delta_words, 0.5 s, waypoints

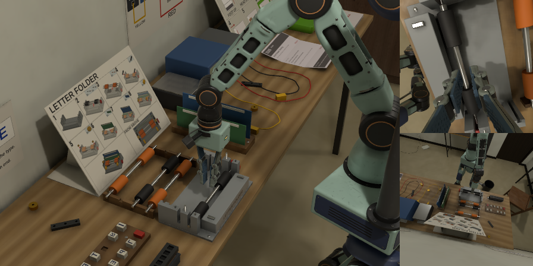R 22 1057 1257, -1 100 -1, -89 0 45, 16. Base. Camera 1150, 0 58 81, 100 0 0

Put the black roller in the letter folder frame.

R left 110 up 8 away 57 tipaway 1 B500500500
